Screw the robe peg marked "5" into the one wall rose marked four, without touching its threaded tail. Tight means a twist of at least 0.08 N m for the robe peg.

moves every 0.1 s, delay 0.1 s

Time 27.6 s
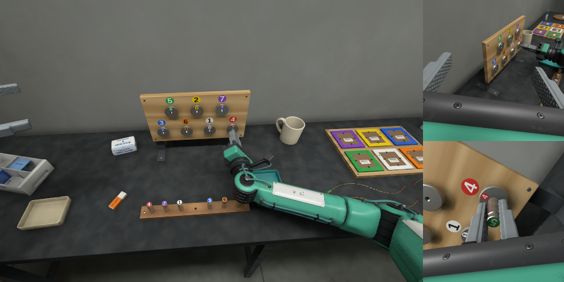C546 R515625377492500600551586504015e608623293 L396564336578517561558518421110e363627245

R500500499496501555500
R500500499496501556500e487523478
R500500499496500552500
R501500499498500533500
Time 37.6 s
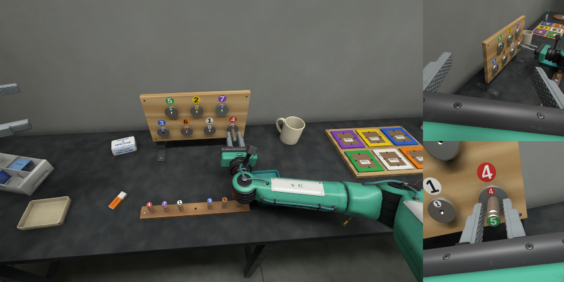C546 R515625377492499600600506508026e610613302 L396564336578517561558518421110e363627244

R501498499504500444500
R500500499504500445500e495473520
R500499500503500444500
R500498500503500445500
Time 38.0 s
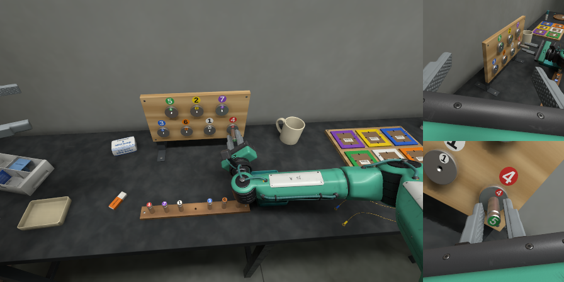C546 R515625377492499600565424505026e609601310 L396565336578517561558518421110e363627244

R500499499503500445500
R501499499503500453474e490474517
R501499499501500490500
R501499499498500532500
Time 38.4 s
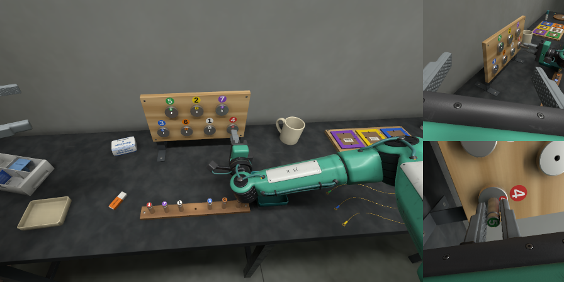C546 R515625377492500600500400500015e606589318 L396565336578517561558518421110e364627244

R501499499496500552500
R501499499496500556500
R501499499496500557500e505528481
R501499499496500557500
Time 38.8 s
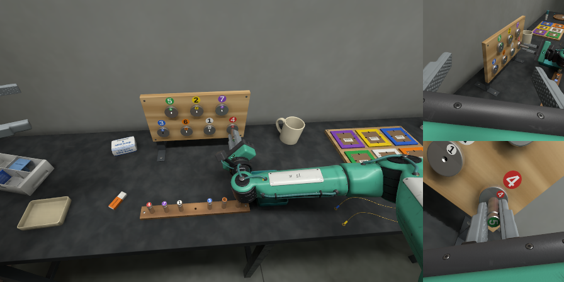C546 R515625377492500600567426506015e608599312 L396564336578517561558519421110e363627245

R501499499497500556500
R501499499497500556500e501525482
R501500499496500556500
R501500499496501556500
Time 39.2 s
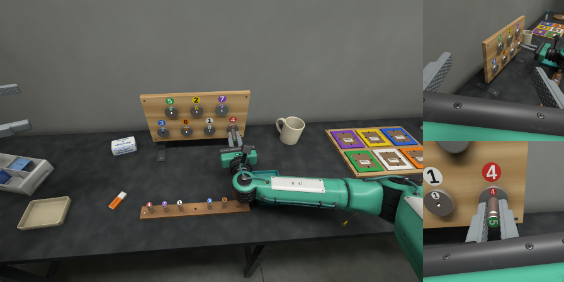C546 R515625377492500600600500508015e610610304 L396564336578517561558518421110e363627245

R501500499496501555500e496524481
R501500499497500555500
R501500499496501556500
R501500499496501556500e492524480
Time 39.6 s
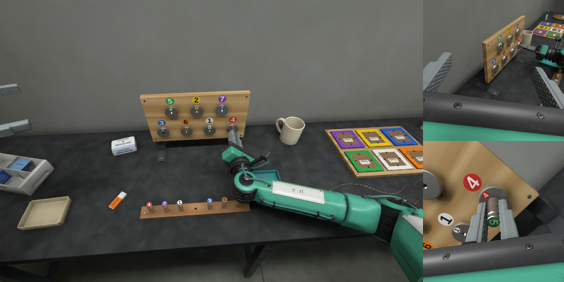C546 R515625377492500600568573506015e609620295 L396565336578517561558518421110e363627245

R501500499496501556500
R501500499496501556500
R501500499496501556500e487524477
R501500499496501552500
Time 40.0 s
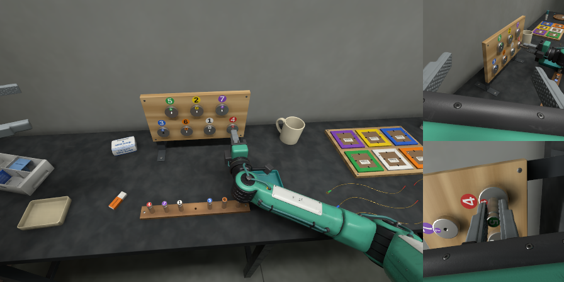C546 R515625377492500600492600500015e605631286 L396564336578517561558518421110e363627245

R501500499498501533500
R501500499499500512500
hold
hold
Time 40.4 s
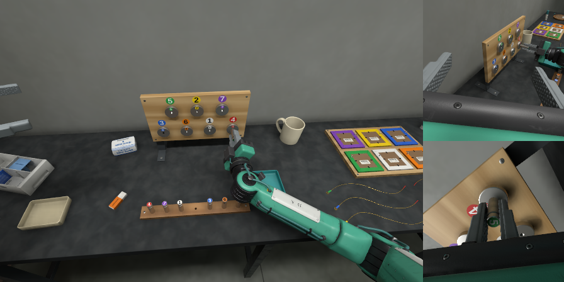C546 R515625377492500600454589497015e602637280 L396565336578517561558518421110e363627245

R501500499501500477510
R501500499503500454500e511480522
R501500499504500444500
R501498499504500444500e511475526
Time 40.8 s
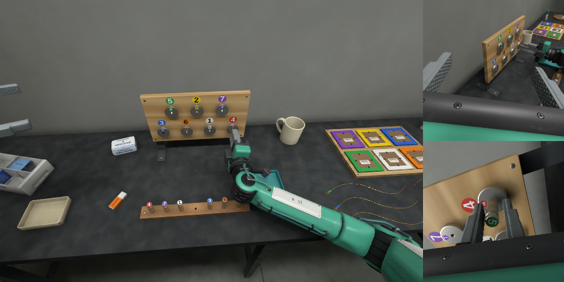C546 R515625377492500600496600500025e604633283 L396565336578517561558518421110e363627245

R501498499504500445500
R501498499504500444500e507474524
R501499499504500444500
R501499500504500444500
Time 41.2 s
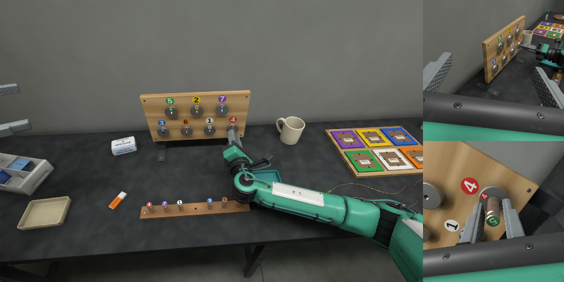C546 R515625377492499600570571506025e608623293 L396565336578517561558518421110e363627245

R500499500503500444500e502475522
R500499499503500444500
R501499499504500444500e500473522
R501499499504500445500
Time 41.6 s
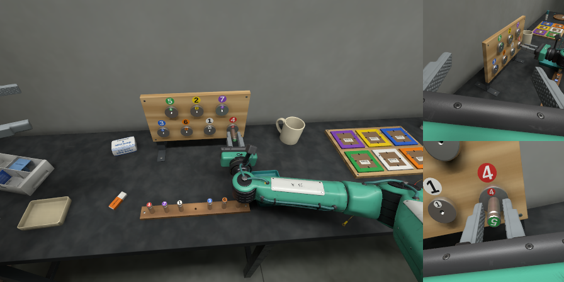C546 R515625377492500600600496508025e610612302 L396565336578517561558518421110e363627244

R501498500504500445500
R500499499503500445500e496474519
R501499499503500445500
R501499499504500445500
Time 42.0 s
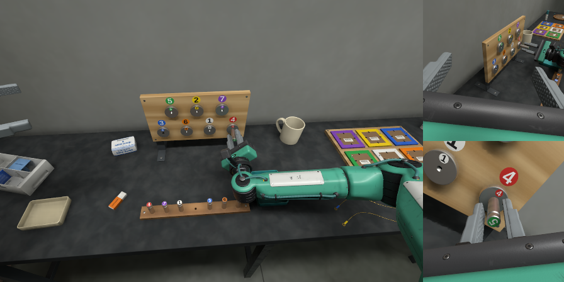C546 R515625377492500600565424505025e609601311 L396564336578517561558518421110e363627244

R500499499504500444500e490470520
R500499499503501452475
R501498499500500490500
R501499499498500531500
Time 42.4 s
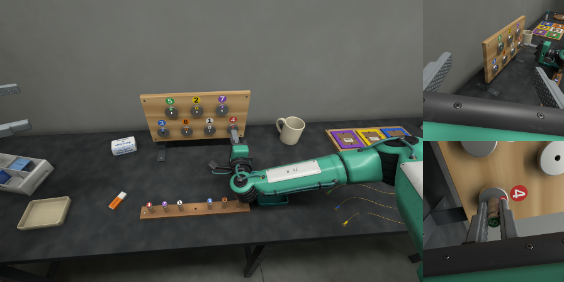C546 R515625377492500600503400500015e606590318 L396564336578517561558518421110e363627244

R501499499497500552500
R501499499496500557500e507528482
R501499499496500557500
R501499499496500557500
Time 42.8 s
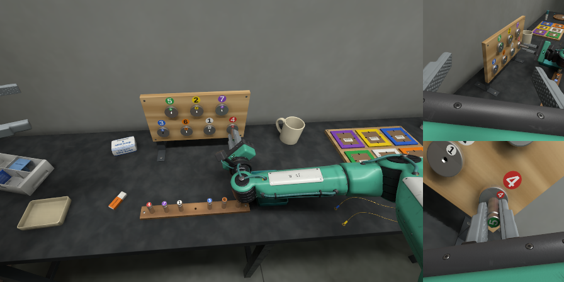C546 R515625377492500600567426505015e608599312 L396564336578517561558519421110e363627245

R501500499496500556500e502526481
R501500499497500556500
R501500499496500555500
R501500499496500555500e498525481
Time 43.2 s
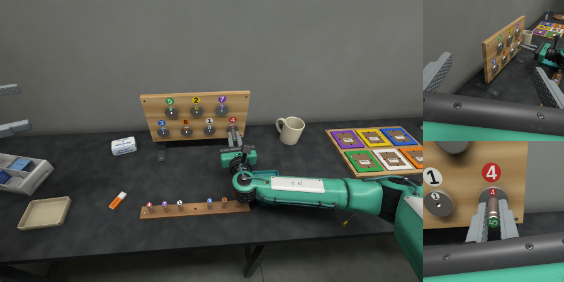C546 R515625377492500600600499508015e610610304 L396565336578517561558519421110e363627245

R501500499496501556500
R501500499496501556500e495524481
R501500499496500557500
R501500499496501556500
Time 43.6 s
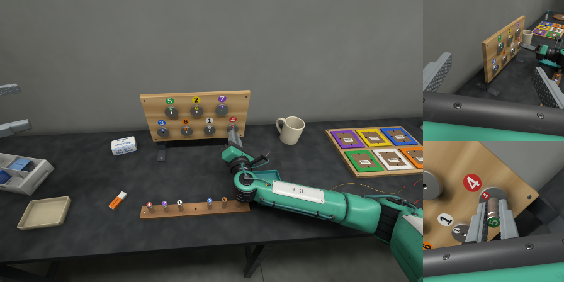C546 R515625377492500600568573506015e609620296 L396564336578517561558518421110e363627245

R501500499496501556500e490524479
R500500499496501556500
R500500499496501555500
R500500499497500551500e487521478
